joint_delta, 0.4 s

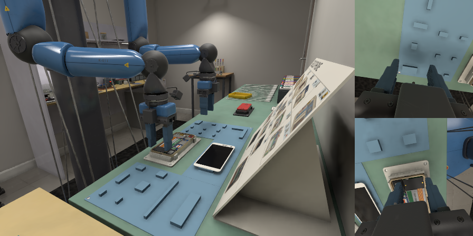R joints -27 -7 92 0 -85 117, 355 -75 41, 0 0 -100, -100 0 0, 46. L joints 4 -9 98 0 -90 -4, 379 236 67, 0 0 -100, 0 -100 0, 59. Torso joints 831. Base. Camera 666 -489 282, -49 82 -30, 86 50 -4

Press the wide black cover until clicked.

R500501493500506500454 B500500500
